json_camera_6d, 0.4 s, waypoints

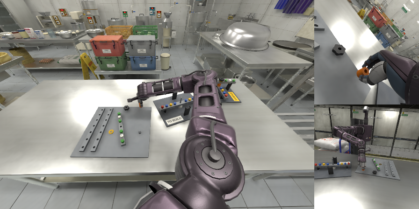R -106 -6 694, -1 69 72, -32 -69 65, 18, tips 13 22 105, 20 53 105, 5 52 106, -8 34 51, -17 33 46. Base. Head -52 44. Camera 535, 0 -72 -70
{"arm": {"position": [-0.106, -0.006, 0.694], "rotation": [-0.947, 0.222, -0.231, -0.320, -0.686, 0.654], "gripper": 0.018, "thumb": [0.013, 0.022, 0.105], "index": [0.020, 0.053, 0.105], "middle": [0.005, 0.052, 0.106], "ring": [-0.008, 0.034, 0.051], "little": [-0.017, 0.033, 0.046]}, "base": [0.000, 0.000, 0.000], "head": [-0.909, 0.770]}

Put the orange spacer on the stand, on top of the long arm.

{"arm": {"position": [-0.019, -0.030, 0.678], "rotation": [-0.947, 0.221, -0.233, -0.321, -0.680, 0.659], "gripper": 0.003, "thumb": [0.013, 0.031, 0.102], "index": [0.020, 0.050, 0.105], "middle": [0.005, 0.048, 0.104], "ring": [-0.008, 0.034, 0.049], "little": [-0.018, 0.034, 0.044]}, "base": [0.000, 0.000, 0.000], "head": [-0.909, 0.770]}
